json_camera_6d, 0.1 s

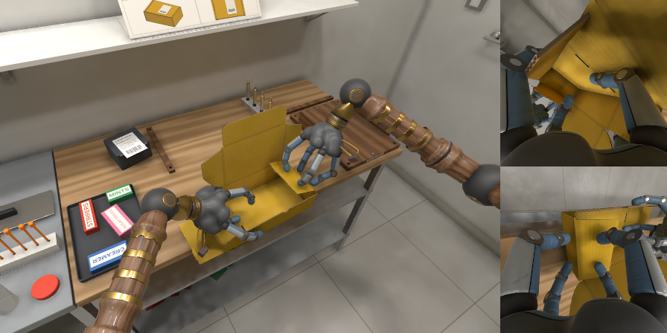R 162 23 909, -44 79 44, -89 -46 -7, 75, tips 0 -48 179, 47 -1 178, 0 47 179, -47 0 179. L -26 137 869, 64 17 75, -57 76 31, 52, tips 0 29 178, 89 -1 179, 0 -42 179, -94 2 179. Base. Camera 1607, 3 -70 -72
{"right": {"position": [0.162, 0.023, 0.909], "rotation": [-0.147, 0.418, -0.896, -0.887, -0.457, -0.067], "gripper": 0.075, "thumb": [0.000, -0.048, 0.179], "index": [0.047, -0.001, 0.178], "middle": [0.000, 0.047, 0.179], "ring": [-0.047, 0.000, 0.179]}, "left": {"position": [-0.026, 0.137, 0.869], "rotation": [0.521, 0.623, -0.583, -0.566, 0.764, 0.311], "gripper": 0.052, "thumb": [0.000, 0.029, 0.178], "index": [0.089, -0.001, 0.179], "middle": [0.000, -0.042, 0.179], "ring": [-0.094, 0.002, 0.179]}, "base": [0.000, 0.000, 0.000]}

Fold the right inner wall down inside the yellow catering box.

{"right": {"position": [0.152, 0.046, 0.924], "rotation": [-0.176, 0.479, -0.860, -0.916, -0.400, -0.035], "gripper": 0.079, "thumb": [0.000, -0.048, 0.179], "index": [0.048, 0.000, 0.178], "middle": [0.000, 0.050, 0.179], "ring": [-0.048, 0.000, 0.179]}, "left": {"position": [-0.025, 0.138, 0.871], "rotation": [0.522, 0.619, -0.587, -0.559, 0.768, 0.313], "gripper": 0.060, "thumb": [0.000, 0.038, 0.177], "index": [0.085, 0.003, 0.178], "middle": [0.000, -0.043, 0.179], "ring": [-0.094, -0.006, 0.177]}, "base": [0.000, 0.000, 0.000]}
